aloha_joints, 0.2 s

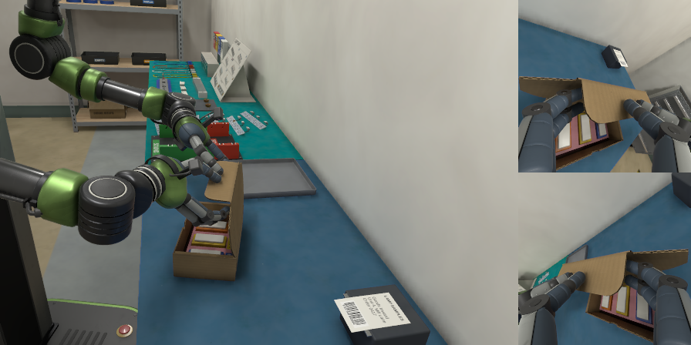R joints 5 -18 97 93 -76 38, 453 -59 166, 65 58 -48, 27 -78 -57, 54, tips 0 -36 145, 12 35 147, -12 35 146. L joints -1 -20 99 95 -67 36, 451 38 166, 69 -54 -48, -22 -79 57, 54, tips 0 36 145, 12 -35 147, -12 -35 147. Torso joints 674. Base. Camera 551 -701 543, -3 89 -45, 100 7 7
[-0.025, -0.354, 1.723, 1.660, -1.161, 0.628, 0.42, 0.000, 0.036, 0.145, 0.012, -0.035, 0.147, -0.012, -0.035, 0.147, 0.091, -0.318, 1.700, 1.615, -1.330, 0.656, 0.43, 0.000, -0.036, 0.145, 0.012, 0.035, 0.147, -0.012, 0.035, 0.146, 0.674, 0.000, 0.000, 0.000]

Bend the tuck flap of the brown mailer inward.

[0.017, -0.338, 1.716, 1.728, -1.195, 0.760, 0.44, 0.000, 0.036, 0.145, 0.012, -0.038, 0.148, -0.012, -0.035, 0.147, 0.126, -0.299, 1.692, 1.678, -1.355, 0.804, 0.44, 0.000, -0.036, 0.145, 0.012, 0.037, 0.147, -0.012, 0.035, 0.146, 0.674, 0.000, 0.000, 0.000]
